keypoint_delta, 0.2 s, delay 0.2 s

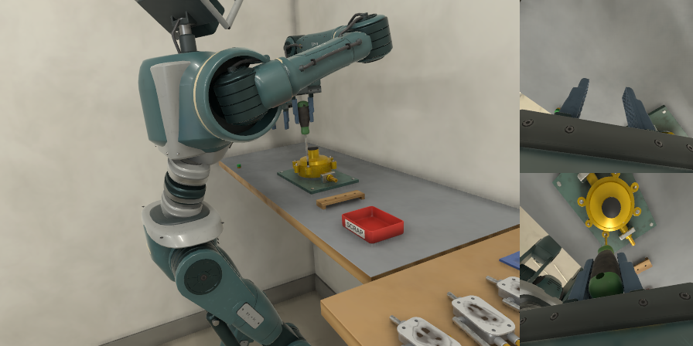R 116 167 1078, 1 100 -2, 100 -1 -3, 33. L 56 245 1455, 0 100 0, 84 0 -54, 50. Base. Camera 380, -3 29 96, 99 11 0

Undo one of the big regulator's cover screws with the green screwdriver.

R501495501532499503464500493 L500500500
